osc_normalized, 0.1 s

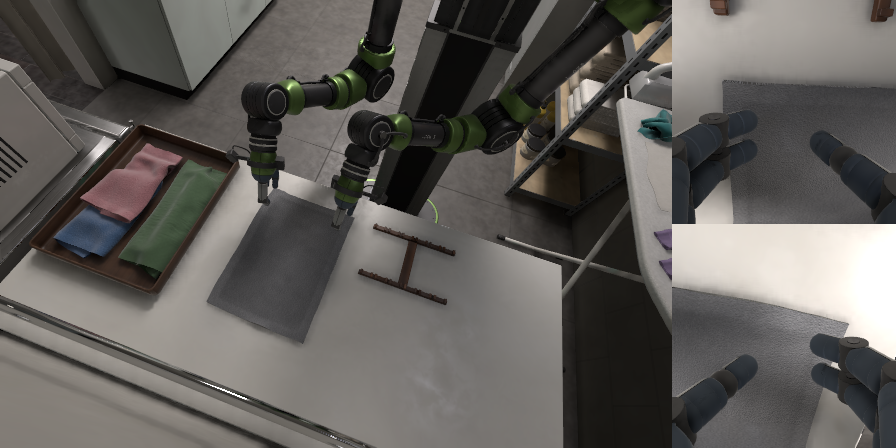R 446 -365 926, 2 1 -100, -97 -24 -2, 37, tips 0 -27 145, 12 26 147, -12 26 147. L 449 -165 930, 7 -1 -100, 99 -7 7, 36, tips 0 27 145, 12 -26 147, -12 -26 146. Base. Camera 861 -110 1628, -48 -8 -87, -32 94 9

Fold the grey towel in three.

[0.016, -0.002, -0.009, -0.006, 0.000, -0.021, 0.22, 0.000, -0.022, 0.000, 0.000, 0.022, 0.000, 0.000, 0.022, 0.000, 0.018, -0.002, -0.008, 0.000, 0.008, 0.000, 0.23, 0.000, 0.022, 0.000, 0.000, -0.022, 0.000, 0.000, -0.022, 0.000, 0.000, 0.000, 0.000]
